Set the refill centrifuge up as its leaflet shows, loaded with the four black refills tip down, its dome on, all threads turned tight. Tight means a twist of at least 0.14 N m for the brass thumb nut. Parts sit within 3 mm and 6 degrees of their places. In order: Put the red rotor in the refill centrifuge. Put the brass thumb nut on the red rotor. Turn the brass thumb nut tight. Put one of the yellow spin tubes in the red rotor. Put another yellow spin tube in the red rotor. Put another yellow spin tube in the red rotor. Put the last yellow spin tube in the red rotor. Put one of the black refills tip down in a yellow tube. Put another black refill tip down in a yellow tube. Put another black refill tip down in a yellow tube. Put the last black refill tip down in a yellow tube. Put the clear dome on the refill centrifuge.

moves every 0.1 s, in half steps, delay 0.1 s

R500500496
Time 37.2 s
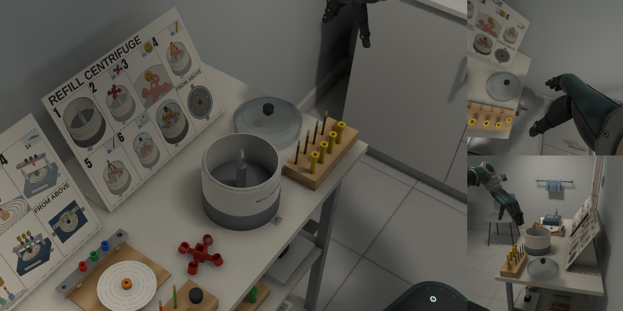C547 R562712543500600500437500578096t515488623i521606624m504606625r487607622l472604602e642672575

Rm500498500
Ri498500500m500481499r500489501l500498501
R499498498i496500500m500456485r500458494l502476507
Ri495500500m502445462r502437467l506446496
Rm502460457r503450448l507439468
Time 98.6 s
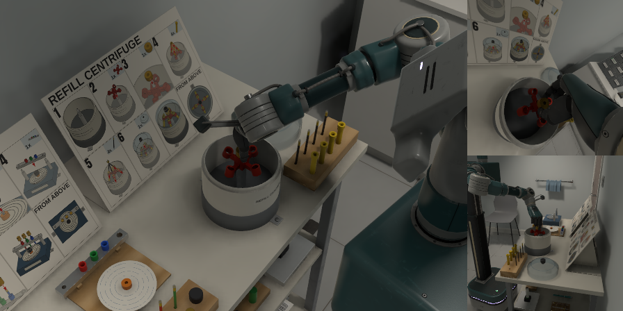C547 R505750488500600500495500600010t513528624i516562625m506545562r489543556l478542551e585680484

R501498497500490500500t510532487i505473488
hold
hold
hold
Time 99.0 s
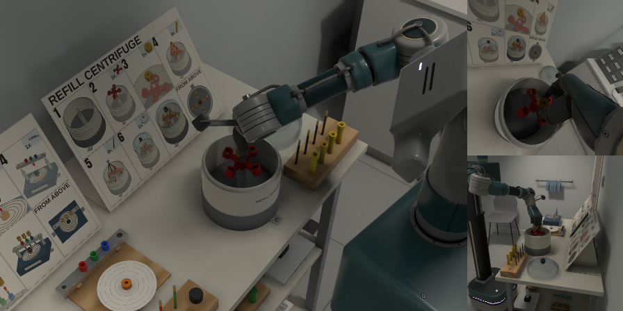C547 R505750488499600500495500600010t516528624i515562625m506545562r489543556l478542551e584681484

hold
R498500496500522500500
R499502498500538500500
R498502496499532498500
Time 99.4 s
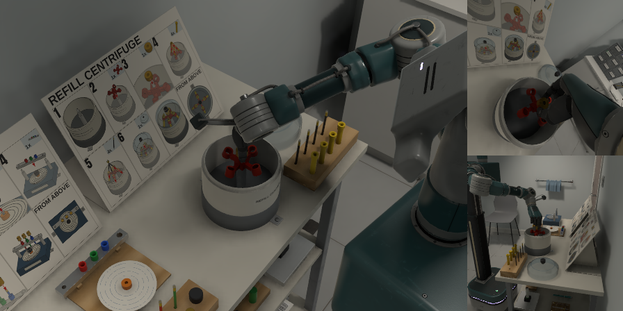C547 R505750488500600500504500600010t515528624i515562625m506545562r489543556l478542551e583681484

R499502498499514498500
R501502497
hold
hold
R501500497500510500500
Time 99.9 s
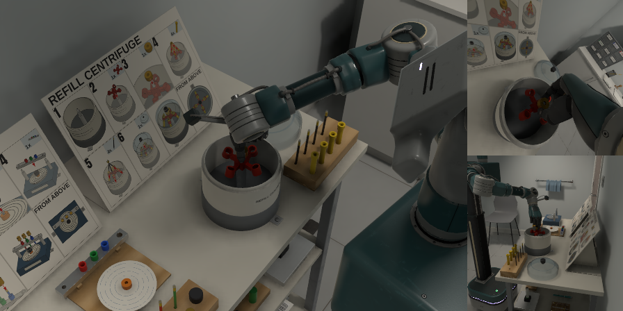C547 R505750488500600500514500599010t513528624i515562625m506545562r489543556l478542551e579682483

R501500497500516500500
hold
Rt511532487
R501502497500502500500
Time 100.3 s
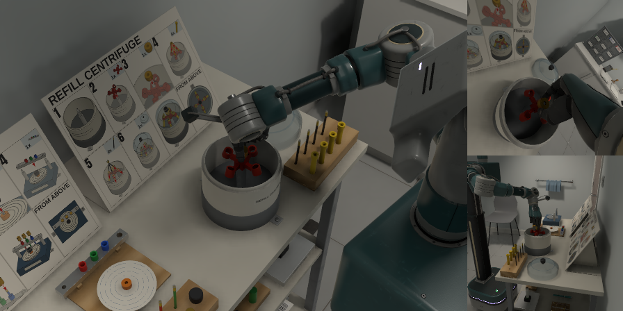C547 R505750488500600500520500598010t513528624i515562625m506545562r489543556l478542551e578683483

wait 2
Rt509528490i504477491
Rt504512497i501490497
R499500498t500499500i500501500
R501494497t500499500i500501500
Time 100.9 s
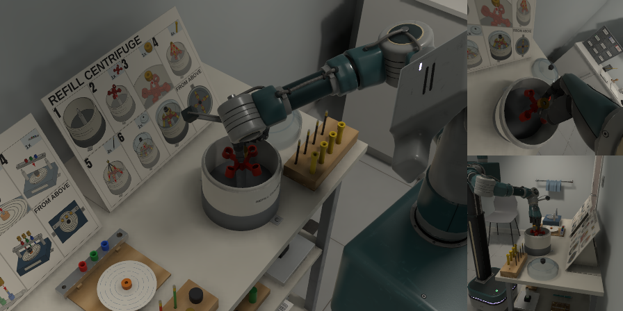C547 R505750488500600500520500598011t514528624i515562625m506545562r489543556l478542551e578683483

R507464501t501499500i500502500
R516436506500498500500i500500499e520464504
R526438514500486500500t500499500i500502500
R536466517500472500500t501498500i500503500m500500502r500499502l500499501
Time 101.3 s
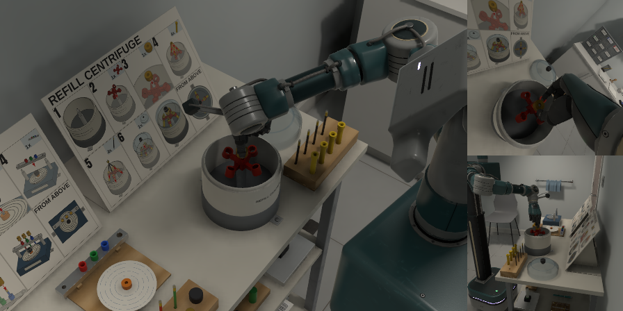C547 R506744489500600500520500598014t514525624i515564625m506545562r489543556l478542551e580680484

R546492523500462500500t501499500i500503501m500499507r500498506l501498505
R552502527500460500500t501500500i500502500m500500507r500499504l500499504
R554510528500460500500m500499507r501497504l500499503
R557512529500460500500i500501500m500500505r501498504l501498503
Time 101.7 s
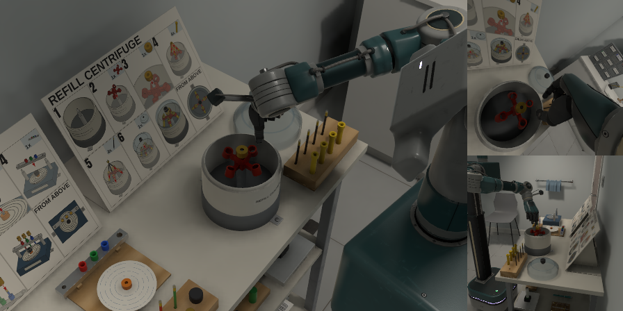C547 R515740494500600500497500600017t514524624i515567625m506544568r490541560l478540555e596676484

R557514529500460500500m500499504
R558512531501460502500m500500502r500500502l501499502
R557512529501460502500m500500502r500500502l500500501
R557512529500460500500r499501501
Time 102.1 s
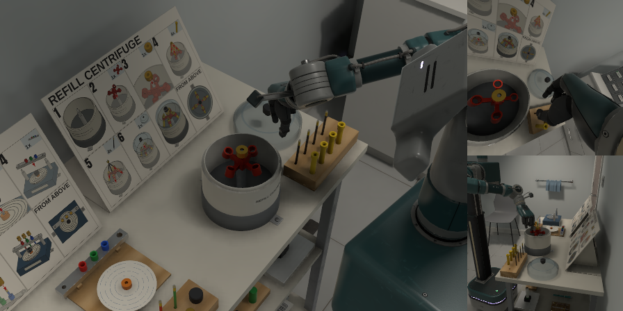C547 R526743501501600500469500595016t515525624i515569625m506543573r491539564l479538558e615676481

R557512529500460500500r499501501l500501501
R558512531501460502500r500501501
R558512531501460502500l500501501
R558512531500460500500
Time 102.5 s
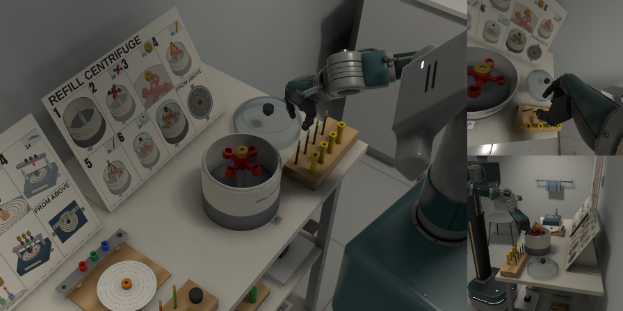C547 R538746508500600500444500583016t515525624i515569625m506543574r490540566l479539559e631676474

R557512529498460501500
R558512531500460500500
R558512531500458500500
R558514531500458500500
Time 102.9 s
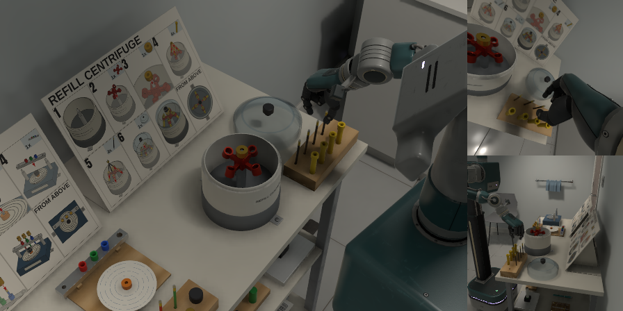C547 R550749515500600499423501564016t515525624i515569625m506543574r490540566l478539559e641676468

R557514529500460500500
R554514528501462502500
R542524520501468502500
R528534514503478501500
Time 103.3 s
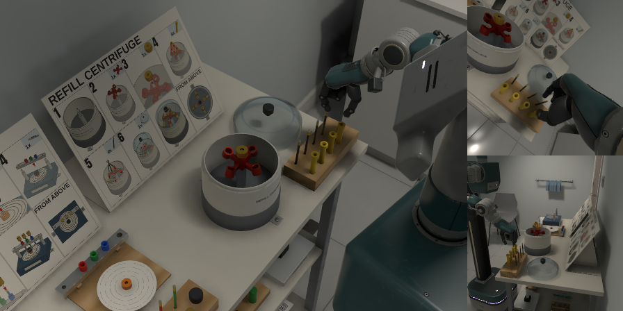C547 R561752522501600499409501540016t515525624i515569625m506543574r490540566l478539559e644676466

R513530505502488499500
R507514501
R501502497500498500500
R500498496
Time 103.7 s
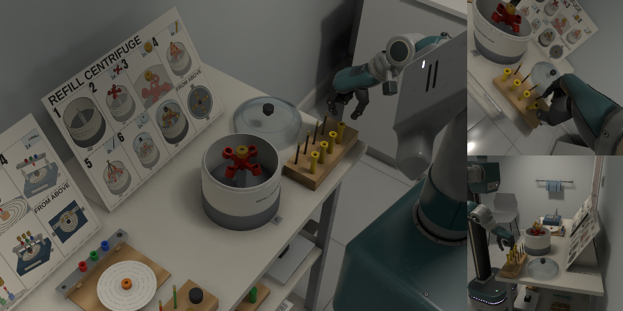C547 R565758524500600500405500531016t515525624i515569625m506543574r490540566l478539559e643677467

hold
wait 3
R498498495
hold
hold
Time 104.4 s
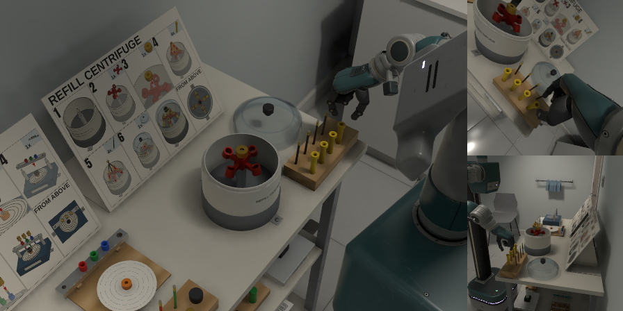C547 R565758524500600500405500530016t515525624i515569625m506543574r490540566l478539559e643677467

hold
R497512499
R496526502
R496534500e482504515
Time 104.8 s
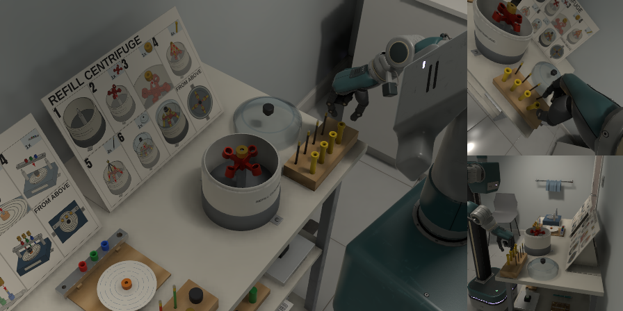C547 R565759524500600500405500530016t515525624i515569625m506543574r490540566l478539559e642677467

R497530499t500502500i499498500e484498514
R499524498t500505500i499496500e485502511
R500522496i500495500e490508507
R502514495t500504500i500495500
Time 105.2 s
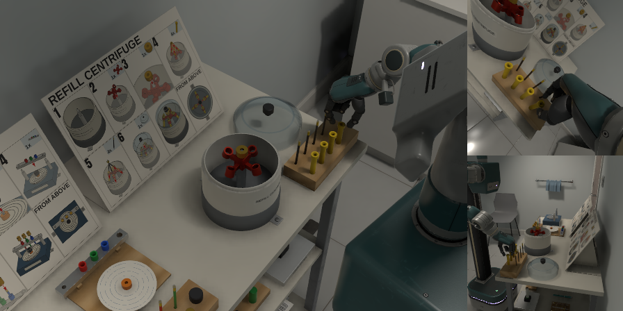C547 R564765525500600500405500530012t515528624i515566625m506543574r490540566l478539559e639678469

Rt500504500i500495500
Ri500495500
R498498496t500504500i501494500
Rt501502499i501497499m500500499
